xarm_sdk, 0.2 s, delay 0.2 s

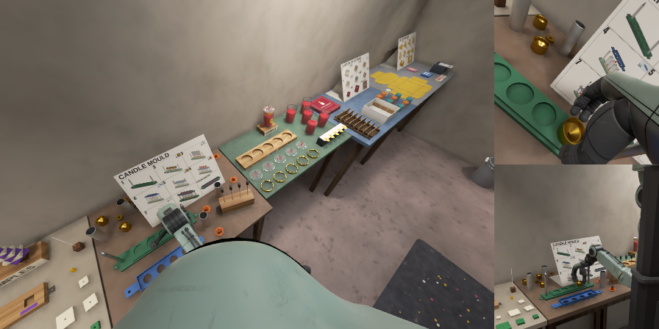R 458 272 46, 0 0 -100, 82 58 0, 52, tips 20 20 148, 31 91 150, 8 91 149, -13 50 75. Base. Camera 105 -13 860, 62 -11 -78, -17 -99 0
arm.set_servo_cartesian([458.3, 272.3, 46.5, 179.9, 0.0, 125.3])
arm.set_gripper_position(384)
arm.move_thumb(19.9, 20.3, 148.4)
arm.move_index(30.7, 91.4, 149.9)
arm.move_middle(8.2, 91.3, 149.5)
arm.move_ring(-13.4, 50.3, 75.3)
base.move(0.0, 0.0, 0.0)

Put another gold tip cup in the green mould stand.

arm.set_servo_cartesian([457.9, 282.1, 101.3, 179.8, 0.0, 124.3])
arm.set_gripper_position(383)
arm.move_thumb(19.9, 20.0, 148.4)
arm.move_index(30.7, 91.5, 149.9)
arm.move_middle(8.2, 91.4, 149.4)
arm.move_ring(-13.4, 48.3, 79.3)
base.move(0.3, 0.0, 0.0)
